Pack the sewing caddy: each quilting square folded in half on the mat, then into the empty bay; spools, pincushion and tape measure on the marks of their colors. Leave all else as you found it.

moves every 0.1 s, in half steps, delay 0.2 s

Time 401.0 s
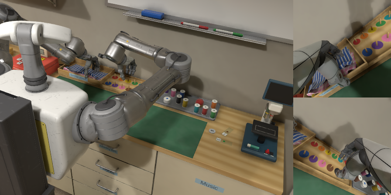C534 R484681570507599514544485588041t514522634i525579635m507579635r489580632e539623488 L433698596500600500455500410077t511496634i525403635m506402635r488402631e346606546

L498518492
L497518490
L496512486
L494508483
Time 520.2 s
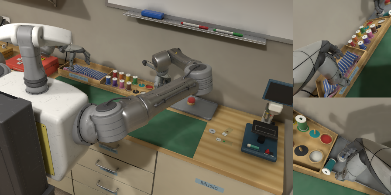C534 R529700561484597482551524583055t513515634i525586635m507586635r489587631e558624470 L418683593511599509423514438077t511496634i525403635m506402635r488402631e323600532

hold
R501502496
R500502492
R501502487m500501501
R503502481i499501500
R504502474
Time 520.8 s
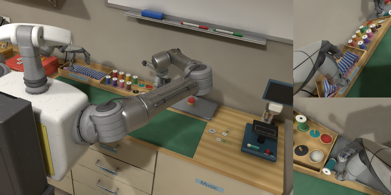C534 R529701560484597482551523583055t513515634i525586635m507586635r489587631e558624469 L418683593511599509423514438077t511496634i525403635m506402635r488402631e323600532

R505502470e509496487
R507502469m499501501e509490485
R509502471e510494483
R511502470e512502482
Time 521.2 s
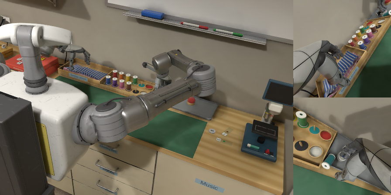C534 R530700555485597482551523583055t513515634i524587635m507586635r489587631e560622465 L418683593511599509423514438077t511496634i525403635m506402635r488402631e323600532

R511502472i501500501
R510502475
R509502479m500502500
R506502484
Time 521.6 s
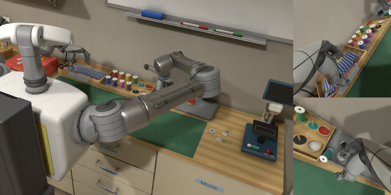C534 R532700549485597482551523583056t513515634i525587636m506587636r489587631e563621461 L418683593511599509423514438077t511496634i525403635m506402635r488402631e323600532

hold
R503504495i500500499m501501500
hold
hold
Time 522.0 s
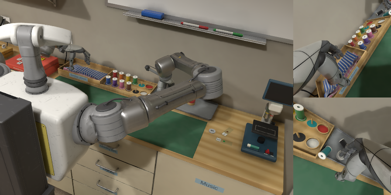C534 R533700548484597482551523583056t513515634i525586636m506587635r489587631e564621459 L418683593511599509423514438077t511496634i525403635m506402635r488402631e323600532

R499492496m500501501
R496484499498502501500i499501500
R488478511494506502500
R480478526490510503500m500499499
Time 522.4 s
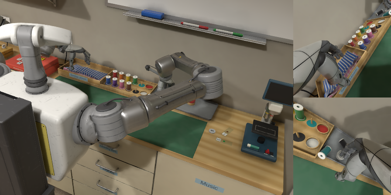C534 R533699549484597481552524582056t513515634i525587635m507588636r489587631e564620459 L419683593511599509423514438077t511496634i525403635m506402635r488402631e323600532

R477484537488512503500
R473494540488514503500
R468502537
R466506529
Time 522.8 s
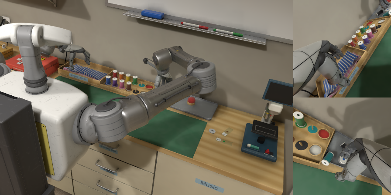C534 R528696556480595475557532575056t513515634i524587635m507587635r489587631e557621469 L418683593511599509423514438077t511496634i525403635m506402635r488402631e323600532

R472506520
R480506511
R491504504
hold
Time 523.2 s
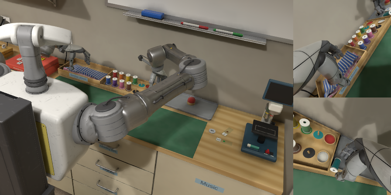C534 R522698561480595475558532575056t513515634i524587635m507587635r489587631e552622476 L418683593511599509423514438077t511496634i525403635m506402635r488402631e323600532

R501498498500500500500
hold
hold
R499504496
R498508494
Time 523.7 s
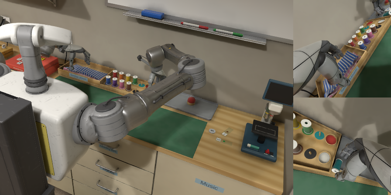C534 R522698561480595475558532575056t513515634i524587635m507587635r489587631e552622476 L418683593511599509423514438077t511496634i525403635m506402635r488402631e323600532

R498510494
R499508496
R497508497
R497510495
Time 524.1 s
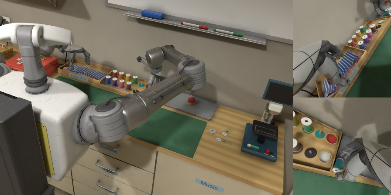C534 R521700561480595475558532575056t513515634i524587635m507587635r489587631e552623476 L418683593511599509423514438077t511496634i525403635m506402635r488402631e323600532

R498510494
R498510494
R498510494
R498510494
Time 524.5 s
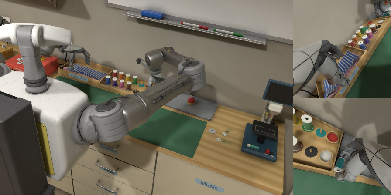C534 R521703560480595475558532575056t513515634i524587635m507587635r489587631e552624476 L418683593511599509423514438077t511496634i525403635m506402635r488402631e323600532

R498506494
R499502496
hold
hold
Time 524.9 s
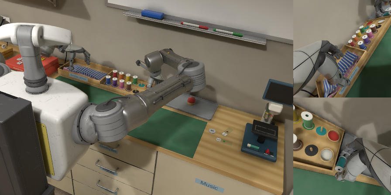C534 R521704560480595475558532575056t513515634i524587635m507587635r489587631e552625476 L418683593511599509423514438077t511496634i525403635m506402635r488402631e323600532

Rt501504500i501497500m500497500r500497500
Rt501505500i501493500m500493500r500495500
Ri500495500m500495500
Rt501504500i500495500m500496500r500495500
Rt501504500i500496500m500496500r500496500
Ri500496500r500496500
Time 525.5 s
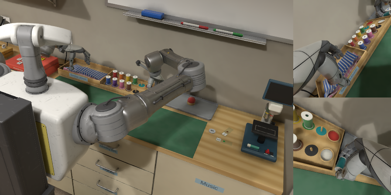C534 R521704560480595475558532575045t514520634i525581635m507581635r489582631e552625476 L418683593511599509423514438077t511496634i525403635m506402635r488402631e323600532

Rt500501500i499500500m500501500r500496500
Rt500506499i499498500m500500499
Rt501512498i499496499m500499499
Rt501512498i500494499m500497500
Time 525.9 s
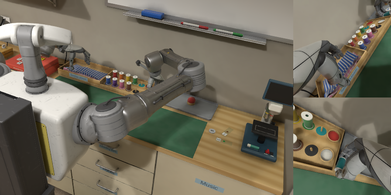C534 R521704560480595475558532575043t514521634i524580635m507580635r489577631e552625476 L418683593511599509423514438077t511496634i525403635m506402635r488402631e323600532

Rt500512498i500492499m500495500r500499500
Rt500511498i500491499r500498500
Rt500511498m500494499
Rt500512498
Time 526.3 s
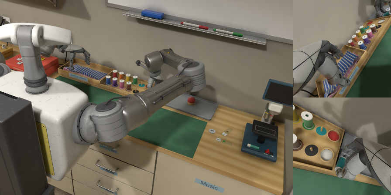C534 R521704560480595475558532575040t514523634i525579635m507580636r489575631e552625476 L418683593511599509423514438077t511496634i525403635m506402635r488402631e323600532

Rt500511498
R501490498t500511498i499493499m499496499
R503478497t500510498
R502462493501504498500t500509499i499494499
R501450487501512496500t500509499
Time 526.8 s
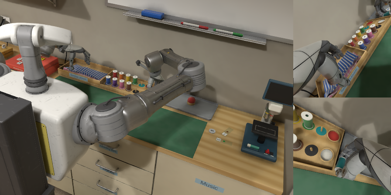C534 R521702560480595475558532575040t514523634i525579636m506580635r489574631e552624476 L418683593511599509423514438077t511496634i525403635m506402635r488402631e323600532

R501456481502518493500t500509499
R500476475504522493500t500509498
R501490473504526491500t500508498i500495499m500497499
R501496471504528491500t500508498
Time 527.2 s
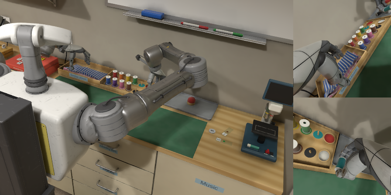C534 R521695557481596478566529569040t514523634i525579636m506579635r489574631e553618474 L418683593511599509423514438077t511496634i525403635m506402635r488402631e323600532

R501498471503528489500t500508499
R501496471503526489500t500511498i500494499m500496499
R499498471503526489500t500512498i499493499
R499498473504526491500t500513498
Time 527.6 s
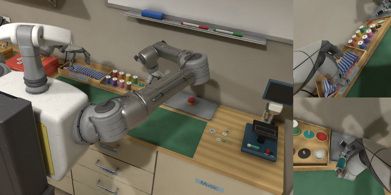C534 R521694552484598485581521555040t514522634i525579635m506579635r489574631e553614473 L418683593511599509423514438077t511496634i525403635m506402635r488402631e323600532

R499498473502528491500t500513498i499492499m500495499r500499500
R499498473501528489500t500512498e485488512
R499500473503526489500t499511498
R497502474503526489500t499510498i500493498m500496499
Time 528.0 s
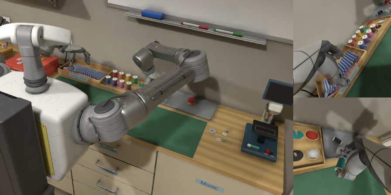C534 R521694546490599492593513535040t514523634i525579636m507579635r489573631e551611474 L418683593511599509423514438077t511496634i525403635m506402635r488402631e323600532

R498506476503526489500t499509499i500494499
R498508476504526491500t499509499
R498508476504528491500t499509498
R498512478503528489500t499509498i499495499
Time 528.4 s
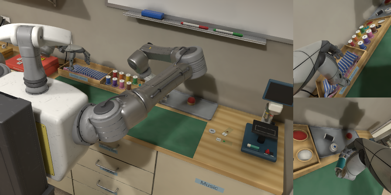C534 R521695542496600496598505519040t514522634i525578635m507579635r489573631e548611477 L418683593511599509423514438077t511496634i525403635m506402635r488402631e323600532

R497518480503526489500t499508498m500497499
R499524482502524491500t499508499
R498528484502520493500t499510499
R499530490501512496500t499512498i500494499m500496499
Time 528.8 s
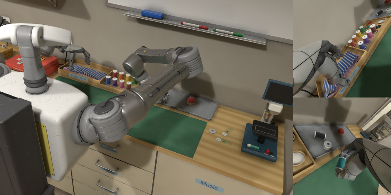C534 R521699538503600499600497499040t514522634i525578636m507579635r489573631e545613480 L418683593511599509423514438077t511496634i525403635m506402635r488402631e323600532

R500524494499506498500t499512498
Rt499511498
Rt499510498
Rt499509498i499495499
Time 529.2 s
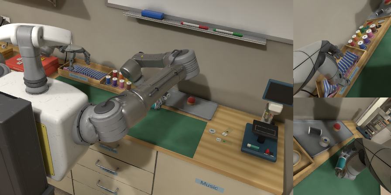C534 R521704536505600499599495490040t514522634i525578636m507579635r489573631e544617483 L418683593511599509423514438077t511496634i525403635m506402635r488402631e323600532

Rt499509498m499497499
R501500498t499509498
R501502498t499510498
R501504498t499512498i500493499m500496499
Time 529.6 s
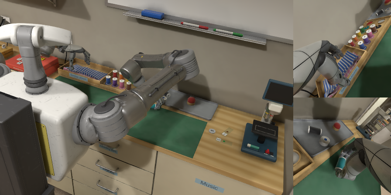C534 R521704536505600499599495490040t514522634i525578635m506579635r489573631e544617483 L418683593511599509423514438077t511496634i525403635m506402635r488402631e323600532

R499504498502500499500t499513498
R499504496t499513498m500495499
R501504496t499513498
R501506498t499512498
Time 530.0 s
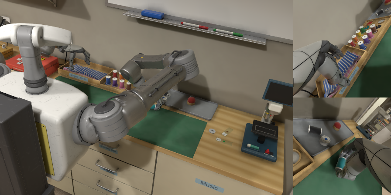C534 R521705536505600500599495490040t514523634i525578636m507579635r489573631e544617483 L418683593511599509423514438077t511496634i525403635m506402635r488402631e323600532

Rt499511498
R499502498t499510498m500496499
Rt499509498i499494498
R501500498t499509499i499494499
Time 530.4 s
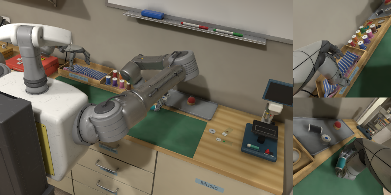C534 R521707536505600500599495490040t514523634i525578636m507579635r489573631e544618483 L418683593511599509423514438077t511496634i525403635m506402635r488402631e323600532

Rt499509499
Rt499511498i499493499
Rt499506499i500497499m500498499
Rt500500499i500500499m500501500
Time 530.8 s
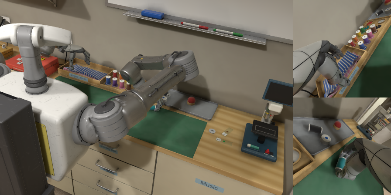C534 R521707536505600500599495490040t514522634i525578635m507579635r489573631e544618483 L418683593511599509423514438077t511496634i525403635m506402635r488402631e323600532

Rt500499500i500501500r500501500
Ri500501500m500501500
Rt500499500i500501500m500501500r500502500
Rt500499500i500501500m500502500r500502500
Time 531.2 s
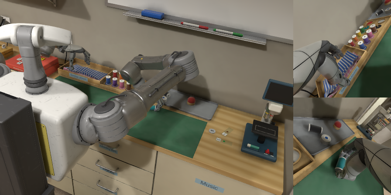C534 R521707536505600500599495490043t514521634i525580635m507580635r489574631e544618483 L418683593511599509423514438077t511496634i525403635m506402635r488402631e323600532

Rt499495500i500505500m500505500r500506500
Rr500509500
Ri500504500r500510500
Rt500499500
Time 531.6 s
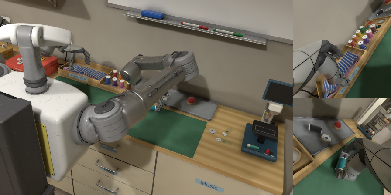C534 R521707536505600500599495490051t513517634i525584635m507585635r489580631e544618483 L418683593511599509423514438077t511496634i525403635m506402635r488402631e323600532

hold
hold
hold
R499484498
R498472499
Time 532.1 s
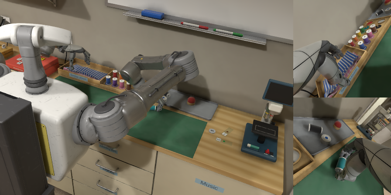C534 R521707536505600500599495490053t513516634i525585635m507585635r489586631e544618483 L418683593511599509423514438077t511496634i525403635m506402635r488402631e323600532

R495464497497492497500
R497466497492484494500
R498472499490480492500
R498482499490478492500
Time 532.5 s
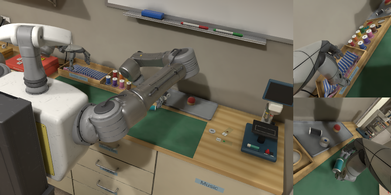C534 R520700536508600498600492497053t513516634i525585635m507585635r489586631e543614483 L418683593511599509423514438077t511496634i525403635m506402635r488402631e323600532

R498490499489476490500
R498492499489476490500
R498494499487476491500
R498494499489476490500
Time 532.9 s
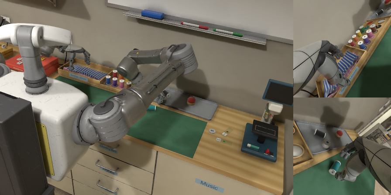C534 R520698536515598491598486515053t513516634i525585635m507585635r489586631e541611484 L418683593511599509423514438077t511496634i525403635m506402635r488402631e323600532

R498494499490476492500
R498496499490476492500
R497496497489476490500
R497496497489474490500
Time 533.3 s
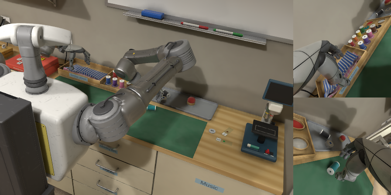C534 R519697536525596486592481536053t513516634i525585635m507585635r489586631e539608484 L418683593511599509423514438077t511496634i525403635m506402635r488402631e323600532

R496496499489474490500
R498498499489476490500
R497498497490476492500
R497498497490476492500
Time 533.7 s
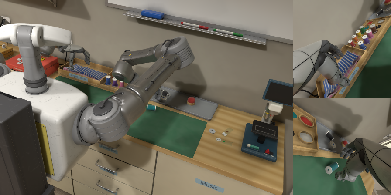C534 R519696536534593484583479552053t513516634i525585635m507585635r489586631e537606485 L418683593511599509423514438077t511496634i525403635m506402635r488402631e323600532

R497498497489476490500
R497500497489476490500
R496500499489476490500
R495500497490476492500
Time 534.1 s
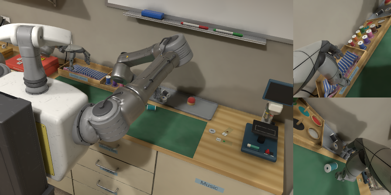C534 R519696536544588483569479569053t513516634i525585635m507585635r489586631e535604486 L418683593511599509423514438077t511496634i525403635m506402635r488402631e323600532

R495500497490476492500
R497500497489476490500
R495502497489476490500
R495504495490476492500
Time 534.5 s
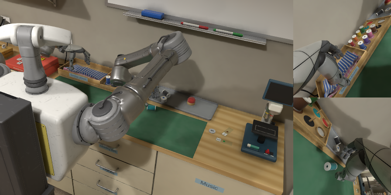C534 R518696536553584485554481582053t513516634i525585635m507585635r489586631e533602486 L418683593511599509423514438077t511496634i525403635m506402635r488402631e323600532

R495504495490476492500
R495504497489476490500
R495504497487476491500
R497506495487476491500
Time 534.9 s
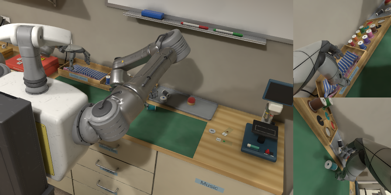C534 R517697536560579488539485591053t513516634i525585635m507585635r489586631e532600487 L418683593511599509423514438077t511496634i525403635m506402635r488402631e323600532

R497506495490474492500
R497508497490474492500
R499510496490478492500
R499514496492480492500
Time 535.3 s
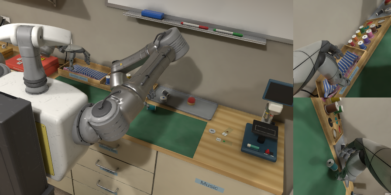C534 R516699536567574494518492598053t513516634i525585635m507585635r489586631e531599487 L418683593511599509423514438077t511496634i525403635m506402635r488402631e323600532

R499514496494484493500
R501514498495488497500
R501510496
hold
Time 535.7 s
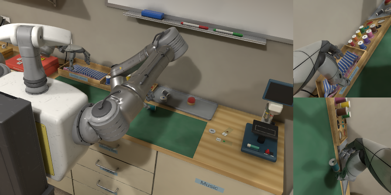C534 R516702536571571498507496600053t513516634i525585635m507585635r489586631e530599487 L418683593511599509423514438077t511496634i525403635m506402635r488402631e323600532

R499498498
R499498498500500500500
Rt500503500i500498500m500498500r500499500
R503502497t501506500i500495500m500495500r500495500
R505506497
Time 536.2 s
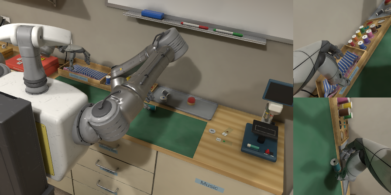C534 R516702536571571498507496600052t513516634i525585635m507585635r489586631e530600488 L418683593511599509423514438077t511496634i525403635m506402635r488402631e323600532

R505508497500502500500t501504500i500495500m500495500r500495500
R503508495t500501500i499500500m499500500r500496500
R501508496t500505499i499498500m500499500
R501508496t500501500i500498500m500498500
